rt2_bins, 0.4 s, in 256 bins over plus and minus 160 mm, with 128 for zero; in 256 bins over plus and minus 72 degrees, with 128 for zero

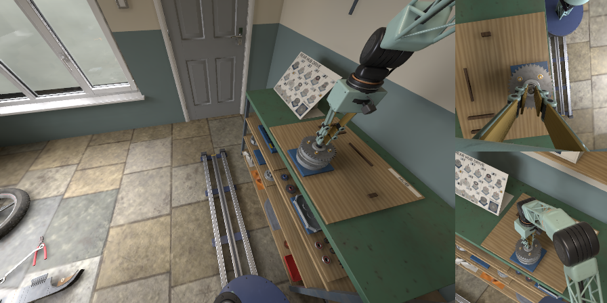R 636 399 174, 0 0 -100, -78 63 0, 20. Camera 25 272 647, 38 52 -77, 81 -59 0

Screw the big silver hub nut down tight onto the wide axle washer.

0 128 128 128 128 128 126 217
